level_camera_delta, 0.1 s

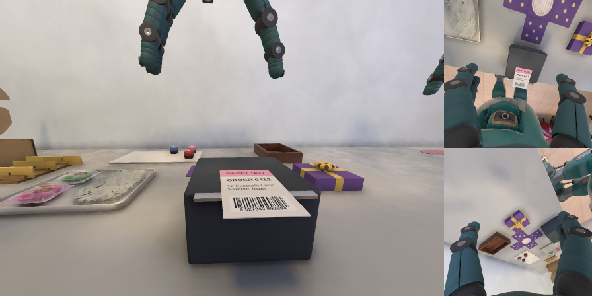R 360 -68 238, -28 96 -3, -54 -18 -82, 126, tips 0 -75 146, 12 74 147, -12 74 147. L -4 -63 192, 0 100 0, 98 0 20, 126, tips 0 75 145, 12 -74 147, -12 -74 147. Base. Camera 137, 0 21 98, 100 0 0

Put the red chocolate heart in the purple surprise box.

R489510512504483505500 L500500500 B500500500
